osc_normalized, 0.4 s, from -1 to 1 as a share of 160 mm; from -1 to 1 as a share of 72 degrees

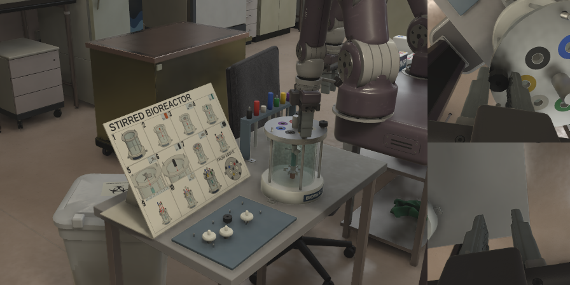R 414 -316 233, 0 0 -100, -1 -100 0, 30. L 290 34 224, 1 0 -100, 70 -71 1, 24. Base. Camera -407 1241 782, 59 -70 -40, -76 -65 0

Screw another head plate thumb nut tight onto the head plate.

[0.000, 0.002, 0.001, 0.000, 0.000, 0.000, 0.36, 0.002, -0.001, 0.006, -0.001, 0.001, -0.607, 1.00, 0.000, 0.000, 0.000]
